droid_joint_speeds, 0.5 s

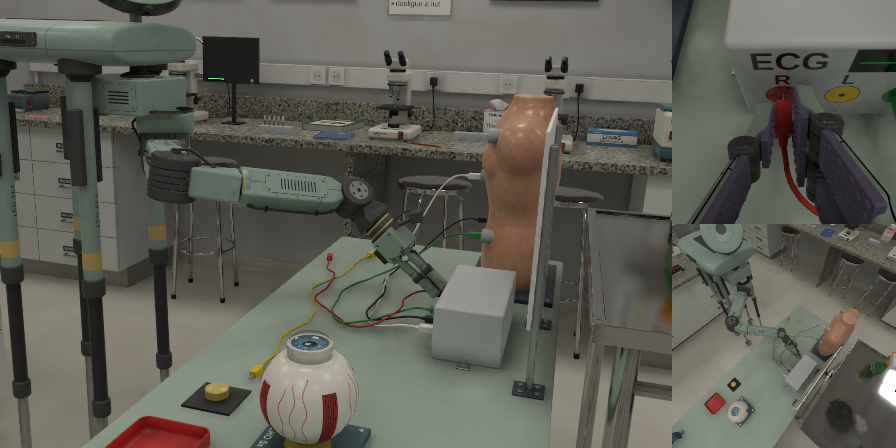R joints 62 93 -98 102 -130 48 59, 909 -98 813, 76 0 -65, 0 -100 -1, 12. Torso joints 596. Base. Camera 1152 -1490 1294, -31 92 -25, 95 32 3

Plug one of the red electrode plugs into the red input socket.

[-0.04, -0.01, 0.00, -0.08, 0.03, -0.02, -0.04, 1.00, 0.000, 0.000, 0.000, 0.000]
